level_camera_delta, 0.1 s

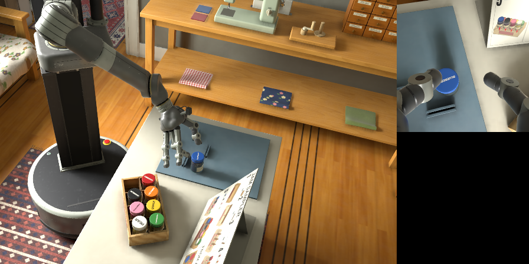R 70 1149 1118, 58 73 -36, -52 0 -85, 57, tips 0 -41 175, 30 118 163, 0 39 178, -30 125 157. Base. Camera 2087, 6 69 72, 100 -8 0

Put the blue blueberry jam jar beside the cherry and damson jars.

R520511517500500500501t500499500i500505495m500500500r500499501
